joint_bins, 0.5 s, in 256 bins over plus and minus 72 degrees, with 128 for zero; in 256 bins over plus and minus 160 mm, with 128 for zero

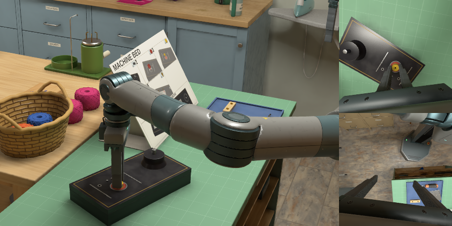R joints 150 62 -106 121 -46 108 -118, 364 -337 295, 0 0 -100, 0 100 0, 128. L joints 117 66 -115 81 -80 92 -137, 593 578 68, 0 0 -100, -50 86 0, 24. Torso joints 600. Base. Camera -193 1541 843, 50 -76 -42, -83 -56 3

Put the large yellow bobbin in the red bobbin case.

128 128 128 128 128 128 128 255 128 128 126 128 128 127 128 0 128 128 128 128
